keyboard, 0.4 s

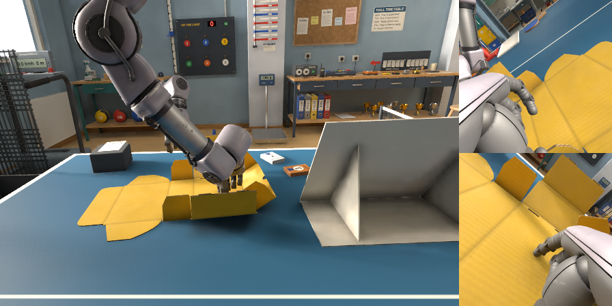R -29 388 680, -1 100 1, -10 -1 99, 72, tips 15 -13 122, 26 104 125, 5 43 74, -11 40 66, -27 38 59. L -189 294 826, 1 99 -10, -10 10 99, 26, tips 15 -18 109, 23 -75 110, 5 -43 74, -11 -41 66, -27 -37 59. Base. Camera 401, -1 35 94, 100 4 0

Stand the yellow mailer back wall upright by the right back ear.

R> x15 L> f8 w1 x4 thumb 0 -3 0 index 0 3 0
